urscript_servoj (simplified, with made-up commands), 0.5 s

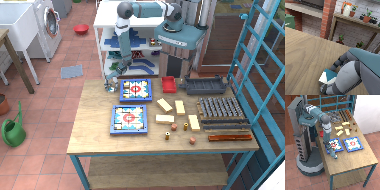R joints 34 71 114 -50 39, 483 -249 18, 40 19 -90, 43 -90 0, 29, tips 15 16 125, 15 76 126, 6 44 74. Torso joints 818. Base. Camera 1339 546 1067, -61 -37 -70, -52 85 0
servoj([0.5985, 1.2450, 1.9874, -0.8641, 0.6836])
rq_move(178)
set_thumb([0.015, 0.016, 0.125])
set_index([0.015, 0.076, 0.126])
set_middle([0.006, 0.044, 0.074])
set_torso([0.818])
set_base([0.000, 0.000, 0.0000])

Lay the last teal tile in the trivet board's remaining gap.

servoj([0.5990, 1.2494, 1.9853, -0.8660, 0.6833])
rq_move(231)
set_thumb([0.015, 0.020, 0.124])
set_index([0.015, 0.068, 0.125])
set_base([0.000, 0.000, 0.0001])
